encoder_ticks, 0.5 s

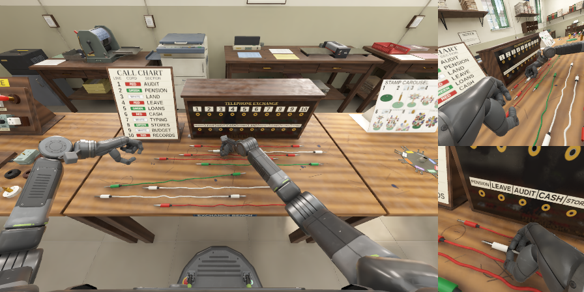R joints 40 9 -39 66 32 -46 40, 607 -8 -5, 1 51 -86, 100 -2 1, 0, tips 19 35 105, 19 53 107, 6 43 73, -10 40 65, -22 39 59. L joints 14 47 7 93 98 -76 -30, 447 322 153, 1 -52 -85, -77 54 -34, 7, tips 18 -31 106, 18 -62 108, 6 -44 74, -10 -40 66, -21 -39 60. Torso joints 320. Base. Head 0 46. Camera 82 2 611, 68 0 -73, 0 -100 0
2506,2153,1602,2795,2415,1520,2509,0,19,35,105,19,53,107,6,43,73,-10,40,65,-22,39,59,2211,2577,2126,3112,3159,1187,1708,7,18,-31,106,18,-62,108,6,-44,74,-10,-40,66,-21,-39,60,320,0,0,2048,2049,2569

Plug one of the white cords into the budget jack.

2509,2158,1606,2816,2412,1497,2518,0,19,44,102,20,46,104,6,44,67,-10,40,59,-21,40,55,2211,2578,2127,3112,3160,1187,1708,7,18,-31,106,18,-63,108,6,-44,74,-10,-41,67,-21,-39,60,320,0,0,2048,2049,2569
